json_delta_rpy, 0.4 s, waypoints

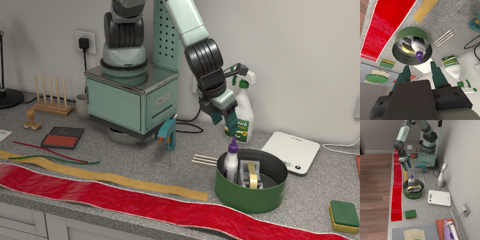R 136 431 243, -39 14 -91, -34 -94 0, 54. Camera 1022 834 774, -75 -46 -48, -54 84 4

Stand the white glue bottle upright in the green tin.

{"arm": {"position": {"x": 3.7, "y": -1.5, "z": 9.0}, "rotation": {"roll": -0.1, "pitch": 0.1, "yaw": 0.0}}}
